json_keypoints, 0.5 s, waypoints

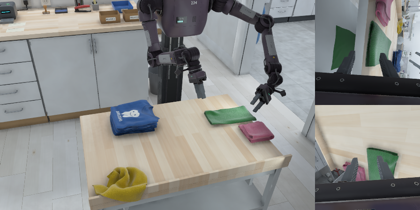R 598 -76 941, 49 14 -86, -87 -1 -50, 40. L 590 252 817, 43 -80 -42, 2 -46 89, 52. Base. Camera 1703 -623 1713, -79 23 -56, 27 96 2
{"right": {"points": [539.1, -93.2, 1044.0, 624.6, -76.2, 956.2, 572.3, -76.6, 926.0]}, "left": {"points": [538.2, 347.8, 867.4, 590.4, 235.3, 848.9, 589.0, 268.5, 784.6]}, "base": [0.0, 0.0, 0.000]}

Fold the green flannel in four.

{"right": {"points": [539.1, -93.2, 1043.9, 624.6, -76.1, 956.2, 572.3, -76.5, 925.9]}, "left": {"points": [524.6, 344.6, 806.5, 590.5, 241.5, 833.7, 590.6, 247.9, 761.7]}}
